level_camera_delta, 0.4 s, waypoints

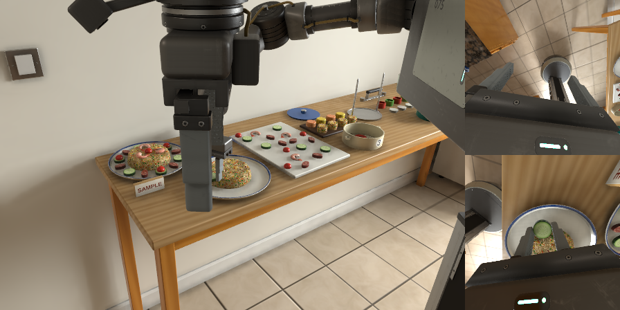R -56 536 903, 0 100 0, -88 0 47, 36. L -23 163 301, 0 100 0, 5 0 100, 110. Camera 604, 0 46 89, 100 -1 0

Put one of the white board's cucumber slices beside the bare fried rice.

R501512499500500500498 L500500500
